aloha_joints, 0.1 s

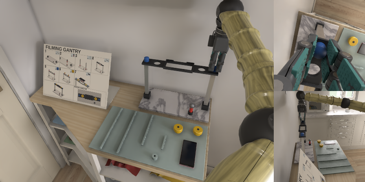R joints 100 19 91 50 94 100 106, 990 -148 280, 0 0 -100, -97 -26 0, 20. Torso joints 594. Camera 232 -277 765, 61 44 -66, 56 -83 -5
[1.741, 0.335, 1.596, 0.865, 1.638, 1.737, 1.844, 0.17, 0.594]

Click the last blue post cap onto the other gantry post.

[1.730, 0.332, 1.591, 0.859, 1.636, 1.729, 1.840, 0.00, 0.594]
